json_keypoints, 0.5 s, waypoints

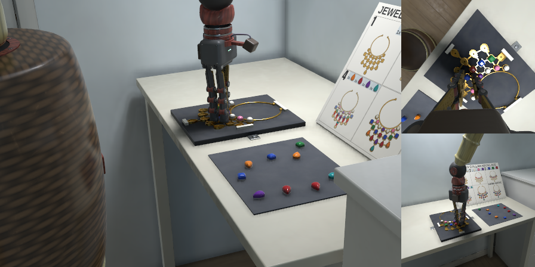R 580 327 817, 0 -1 -100, 81 58 0, 18. Camera 57 -674 1246, 39 83 -39, 89 -44 -6
{"arm": {"points": [579.4, 327.6, 936.6, 564.0, 315.7, 816.6, 595.2, 338.2, 816.5]}}

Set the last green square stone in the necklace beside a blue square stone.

{"arm": {"points": [588.4, 297.9, 963.2, 571.1, 287.3, 843.2, 606.7, 308.4, 843.3]}}
